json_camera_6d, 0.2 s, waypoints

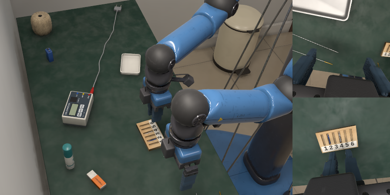R 25 50 1172, -5 67 75, -38 -70 60, 18. L 76 168 956, -5 66 75, -32 -72 62, 94. Camera 998, 5 -66 -75
{"right": {"position": [0.025, 0.050, 1.172], "rotation": [-0.926, 0.252, -0.282, -0.376, -0.703, 0.604], "gripper": 0.018}, "left": {"position": [0.076, 0.168, 0.956], "rotation": [-0.946, 0.211, -0.244, -0.320, -0.718, 0.618], "gripper": 0.094}}

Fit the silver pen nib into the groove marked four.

{"right": {"position": [0.025, 0.048, 1.169], "rotation": [-0.926, 0.253, -0.281, -0.376, -0.703, 0.603], "gripper": 0.018}, "left": {"position": [0.076, 0.167, 0.956], "rotation": [-0.946, 0.211, -0.245, -0.320, -0.718, 0.618], "gripper": 0.094}}
